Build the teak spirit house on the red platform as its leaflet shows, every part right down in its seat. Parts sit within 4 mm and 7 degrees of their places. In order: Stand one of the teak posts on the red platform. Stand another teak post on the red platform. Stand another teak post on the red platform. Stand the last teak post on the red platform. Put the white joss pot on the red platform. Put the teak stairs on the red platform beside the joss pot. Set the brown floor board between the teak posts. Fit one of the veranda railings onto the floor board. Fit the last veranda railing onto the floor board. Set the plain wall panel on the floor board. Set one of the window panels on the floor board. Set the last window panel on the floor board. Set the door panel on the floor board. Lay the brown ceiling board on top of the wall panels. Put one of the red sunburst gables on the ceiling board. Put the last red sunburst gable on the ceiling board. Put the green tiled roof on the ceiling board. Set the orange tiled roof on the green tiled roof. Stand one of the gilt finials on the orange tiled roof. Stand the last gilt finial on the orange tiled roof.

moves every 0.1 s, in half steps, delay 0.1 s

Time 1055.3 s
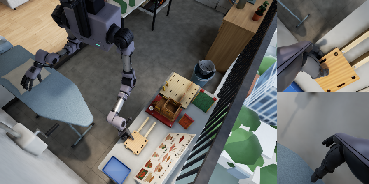C558 R333778430474591469469461413096t515488623i526605624m505606625r484606622l460602603e389770533 L509838356568553450543415468030t515476625i522431626m505431625r489460566l473462559e498772445

L494494505482502474500
L494494503486502481500
hold
hold
Li500500501
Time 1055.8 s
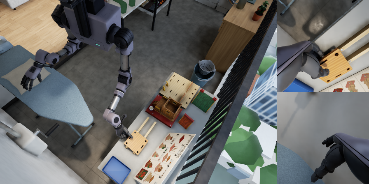C558 R333778430474591469469461413096t515488623i526605624m505606625r484606622l460602603e389770533 L508836356575535443528406479031t515476625i523430625m505430625r489460566l473462559e494773449

hold
Lt500497500m500502500
Lt500494500i500504500m500501500
Lt500494500i499507500
Lt500494500
Lt500495500i500501500
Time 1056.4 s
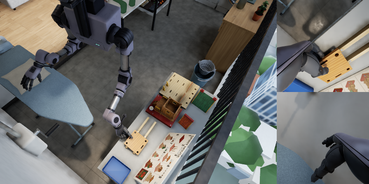C558 R333778430474591469469461413096t515488623i526605624m505606625r484606622l460602603e389770533 L508836356575535443528406479022t515470625i522435626m505431625r489460566l473462559e494773449

Lt500495500
Lt500495500
Lt500495500
Lt500495500i500501499
Lt500495500
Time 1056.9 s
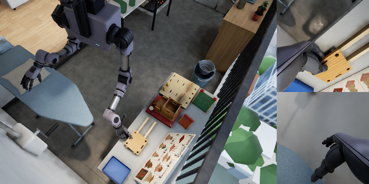C558 R333778430474591469469461413096t515488623i526605624m505606625r484606622l460602603e389770533 L508836356575535443528406479015t515462625i522433626m505431625r489460566l473462559e494773449

Lt500495500
Lt500497498i500503499m500502499
Lt501489495i499508498m500507498r500500498l500500498
Lt503480490i499513497m500512496r500500497
L500500500498500498500t504475487i499516495m500513495l500500497
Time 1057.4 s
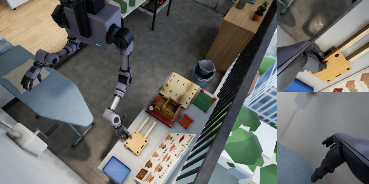C558 R333778430474591469469461413096t515488623i526605624m505606625r484606622l460602603e389770533 L508836356575535443528406479005t515456623i522436625m505435624r489460564l473462558e494773449

L498502502495500492500r500500497
L498506504489500485500r500500497l500500498
L496510506484500479500t503479489i499516494m500511495l500500498
L494510505480500476500r500500497l500500498
L492508503482500476500i499515495l500499498
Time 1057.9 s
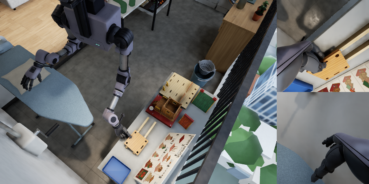C558 R333778430474591469469461413096t515488623i526605624m505606625r484606622l460602603e389770533 L507836357579516441513401490002t515455622i522437625m505438624r489460560l473462555e490773450

L496506506486502481500
L498486504t503476488r500499498l500499498
L502460502
L502428498
L502406498t504477488r500499498l500499499
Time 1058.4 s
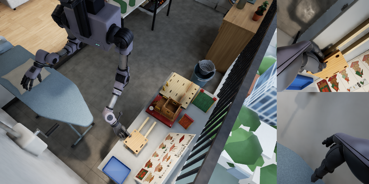C558 R333778430474591469469461413096t515488623i526605624m505606625r484606622l460602603e389770533 L506827357579507439506400496002t515455622i522438625m505437624r488459557l473461552e489774454

L500402500498498498500
L500402500
L500404500
L500406498
L500426500
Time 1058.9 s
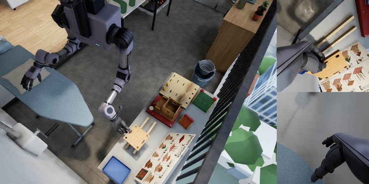C558 R333778430474591469469461413096t515488623i526605624m505606625r484606622l460602603e389770533 L506802358579506439505400496002t515455622i522438625m505437624r488458556l472460551e490774457

L500448500
L500474500
hold
L500498498
hold
hold
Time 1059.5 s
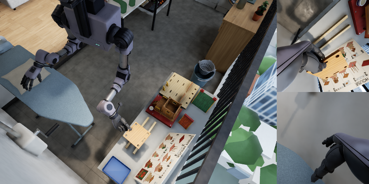C558 R333778430474591469469461413096t515488623i526605624m505606625r484606622l460602603e389770533 L506795357580506440505400497002t515455622i522438625m505437624r488458556l472460551e490774457

L500500500500500498500
B499500503
B498499512
B496497524
B493495536
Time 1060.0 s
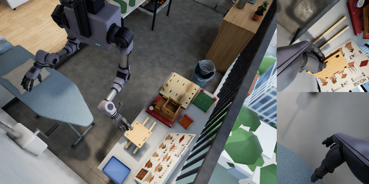C558 R335778427475591468472461412096t515488623i526605624m505606625r484606622l460602603e388770532 L511795361582505443504400497002t515455622i522438625m505437624r488458556l472460551e491774459

B491494547
B490493557
Lt505477488r500499500l500499499 B489492565
B487491572
B486490575
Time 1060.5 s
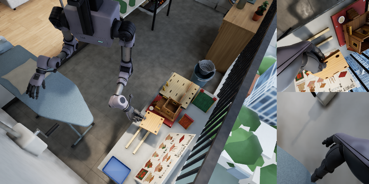C558 R350778411483591463492461408096t515488623i526605624m505606625r484606622l460602603e379770525 L537795385592506462505400498002t515455622i522438625m505437624r488457556l472460551e496774477

B486490576
B487490577
B487490574
B488491569
B489492563
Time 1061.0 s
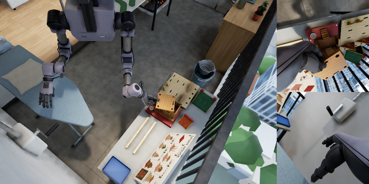C558 R374778397493591460518462409096t515488623i526605624m505606625r484606622l460602603e371770514 L561795423599506489506400499002t515455622i522438625m505437623r488457556l472459550e496774500

B490493556
B492495544
B494496532
B497498520
B499499509
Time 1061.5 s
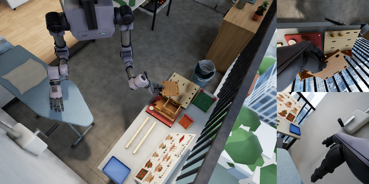C558 R389778392500591459532462413096t515488623i526605624m505606625r484606622l460602603e367770507 L569795447600506504506400500002t515455622i522438625m505437623r488457556l472459550e493774513

hold
hold
hold
hold
L500484498500508500500
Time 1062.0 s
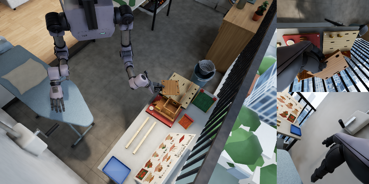C558 R389778392500591459532461413096t515488623i526605624m505606625r484606622l460602603e367770507 L569795447600505505505400500002t515455622i522438625m505437623r488457556l472459550e493774513

L500470496500516502500
L503460486502522502500
L506456474502526502500
L508462458502530504500
L508476453502530504500
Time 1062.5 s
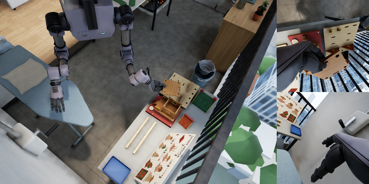C558 R389778392500591459532461413096t515488623i526605624m505606625r484606622l460602603e367770507 L570785440598509484508400497002t515455622i522438625m505437623r488457556l472459550e494774514

L508492449500530502500
L511506447500532502500
L512522451502532504500
L514532457502532504500
L515540467502530504500
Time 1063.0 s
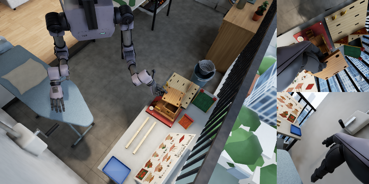C558 R389778392500591459532461413096t515488623i526605624m505606625r484606622l460602603e367770507 L573788426589512456510401494002t515455622i522438625m505437623r488457556l472459550e500774512

L514542475500526504500
L511538483500520502500
L507528491502512500500
L502516496500506500500
hold
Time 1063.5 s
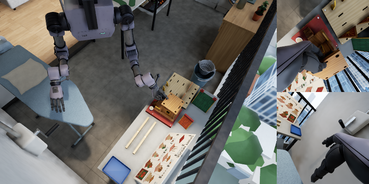C558 R389778392500591459532461413096t515488623i526605624m505606625r484606622l460602603e367770507 L575797421581514443511401492002t515455622i522438625m505437623r488457556l472459550e504773515

hold
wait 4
L500500498
hold
hold
hold
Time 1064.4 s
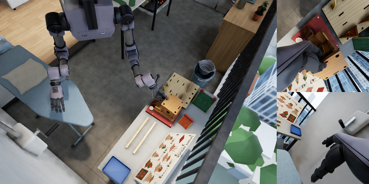C558 R389778392500591459532461413096t515488623i526605624m505606625r484606622l460602603e367770507 L575797421581514443511401492002t515455622i522438625m505437623r488457556l472459550e504773515

L502500498504498502500
L502500496506496504500
L503498494506494504500
L502500496506494504500
L502502498
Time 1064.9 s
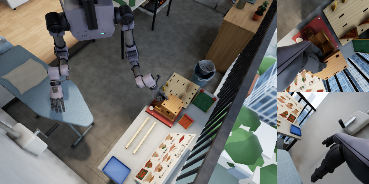C558 R389778392500591459532461413096t515488623i526605624m505606625r484606622l460602603e367770507 L575797420583519447515402488002t515455622i522438625m505437623r488457556l472459550e505773511

L502506500
L500508500
L500508500
L500508500
L500508500
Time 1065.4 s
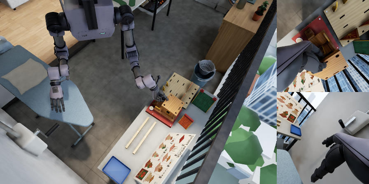C558 R389778392500591459532461413096t515488623i526605624m505606625r484606622l460602603e367770507 L576799420583519447515402488002t515455622i522438625m505437623r488457556l472459550e505773510

L500508500
L500506500
L500504500
Lt505477488i499515494m500509496
hold
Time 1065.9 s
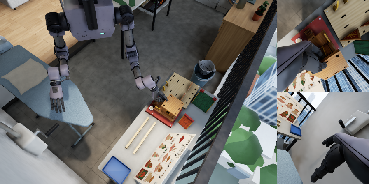C558 R389778392500591459532461413096t515488623i526605624m505606625r484606622l460602603e367770507 L576801420583519447515402488002t515455622i522438625m505437623r488457556l472459550e505773511

hold
Lt497515501i500500501m500500501
Lt497514501m500500501
Lt497515501m500499500
Lt497517500i500500499m500500499
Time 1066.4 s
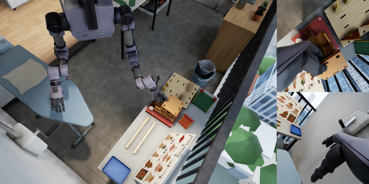C558 R389778392500591459532461413096t515488623i526605624m505606625r484606622l460602603e367770507 L576801420583519447515402488015t513468623i522437626m505437624r488457556l472459550e505773511

Lt498513500
Lt499507501
Lt500501501
hold
Lt500498500
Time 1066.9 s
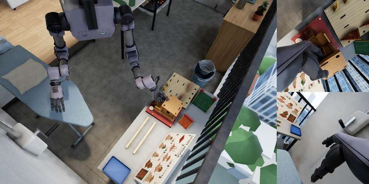C558 R389778392500591459532461413096t515488623i526605624m505606625r484606622l460602603e367770507 L576801420583519447515402488025t511478624i522437624m505437623r488457556l472459550e505773511

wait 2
L496500504
L489500507
L487502509
L491504507
L496508504
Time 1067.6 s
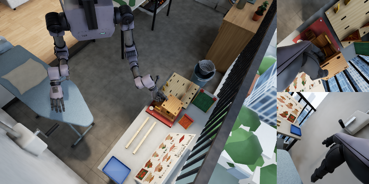C558 R389778392500591459532461413096t515488623i526605624m505606625r484606622l460602603e367770507 L574801422583519447515402488025t511477624i522437624m505437623r488457556l472459550e503773512

L498514502500500502500
L498518500
L500516500
L500512500
L498510502
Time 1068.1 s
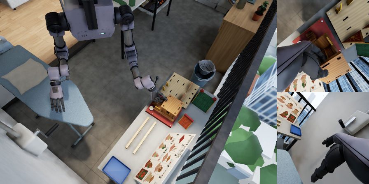C558 R389778392500591459532461413096t515488623i526605624m505606625r484606622l460602603e367770507 L573805422583520447516402488025t511477624i522437624m505437623r488457556l472459550e502773512

L492506505
L485502511
L477496516
L472488520
L472474520
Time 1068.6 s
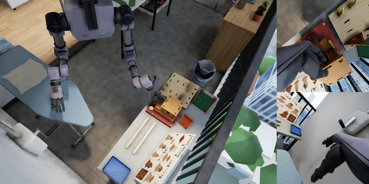C558 R389778392500591459532461413096t515488623i526605624m505606625r484606622l460602603e367770507 L568804425583520447516402488025t511477624i522438624m505438623r488457556l472459550e498774516

L477464516
L487472509
hold
hold
hold
L502484498492486505500t504497500i500498501m500498502r500503510l501503509
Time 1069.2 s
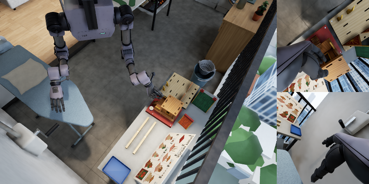C558 R389778392500591459532461413096t515488623i526605624m505606625r484606622l460602603e367770507 L565799428583520447516402488025t511477624i522438624m505438623r488457556l472459550e495774518

L504468496481472512500t504493500
L514456497472460518500t503496500i500498501m500497502
L526454502468452521500t501493499i500503500m500502500r500500502l500500502
L540462505464448523500t500499500i500501500m500501500r500500501
L547474508464448523500t500498500i500501500
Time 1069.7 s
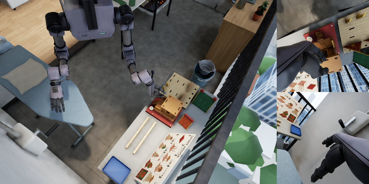C558 R389778392500591459532461413096t515488623i526605624m505606625r484606622l460602603e367770507 L570790429593524472529406517019t515471624i522437625m505436625r489460565l473462559e502773512

L551482510466450523500t500500501i500498500
L555486511464448523500
L557490511466448523500i500499500
L557492513464448523500
L559494515464448523500
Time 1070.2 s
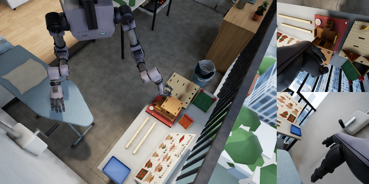C558 R389778392500591459532461413096t515488623i526605624m505606625r484606622l460602603e367770507 L584787433591540507529425560019t515470625i522436625m505437625r489460566l473462559e522768512

L559496517464448523500
L559498515466450523500
L559502517464450523500
L557506517464450523500
L557512519464448523500
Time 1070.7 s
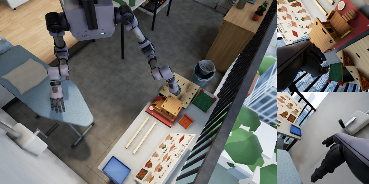C558 R389778392500591459532461413096t515488623i526605624m505606625r484606622l460602603e367770507 L599787438571564529505454589019t515470625i522436625m505437625r489460566l473462559e542758518

L555516519464448523500
L552522521464450523500
L548528522464450523500
L544534522464448523500
L538540519464448521500
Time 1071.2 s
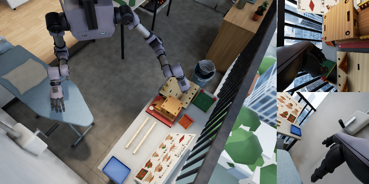C558 R389778392500591459532461413096t515488623i526605624m505606625r484606622l460602603e367770507 L612794443538587531467482593019t515470625i522436625m505437625r489460566l473462559e553749525

L535546519464448521500
L529550517464450521500
L525552516464450521500
L519554514466452521500
L513556511470458520500
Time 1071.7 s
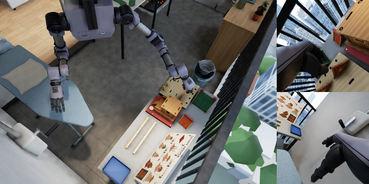C558 R389778392500591459532461413096t515488623i526605624m505606625r484606622l460602603e367770507 L620807447508599511429498570019t515470625i522436625m505437625r489460566l473462559e553748527

L505554506481474510500
L502554502
L500548500
L498542500
L498524500
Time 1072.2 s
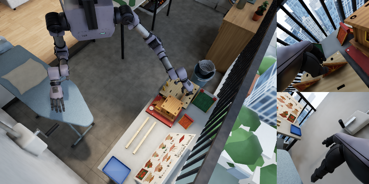C558 R389778392500591459532461413096t515488623i526605624m505606625r484606622l460602603e367770507 L621821448500600500418500558019t515470625i522436625m505437625r489460566l473462559e548753522

L500508500
hold
L500500500
Lt500497500i500502500m500501500
Lt500494500i500505500m500505500
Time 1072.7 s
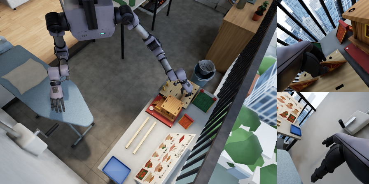C558 R389778392500591459532461413096t515488623i526605624m505606625r484606622l460602603e367770507 L620824448500600500419500558018t515470625i522436625m505437625r489460566l473462559e547754521

Lt500494500
Lt500494500i499505500m500505500
Lt500494500i499505500m500505500
Lt500495500i499505500m500505500
Li499506500m500505500
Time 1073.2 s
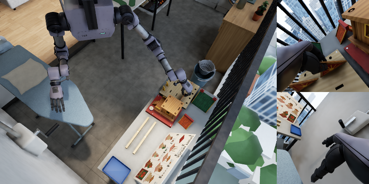C558 R389778392500591459532461413096t515488623i526605624m505606625r484606622l460602603e367770507 L620824448500600500419500558004t515462625i521443626m505444626r489460566l473462559e547754521

Lt501492497i500504498m500503498
Lt502479492i499508496m500507496r500499498l500500498
Lt504469485i499513494m500512493r500500497
L500496500t504468484i499516493m500514492l500500497
L502478498r500500497
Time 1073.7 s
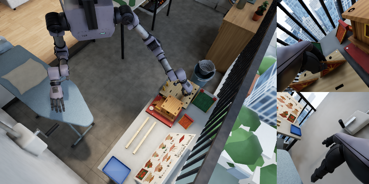C558 R389778392500591459532461413096t515488623i526605624m505606625r484606622l460602603e367770507 L620823448500600500419500558000t515459624i521444626m505444625r489460564l473462557e548754521

L502454496r500500497l500500498
L506432482t505470485l500500498
L511418465500502500500r500500497l500500498
L515414441498502498500
L514418427498502498500r500499497l500499498
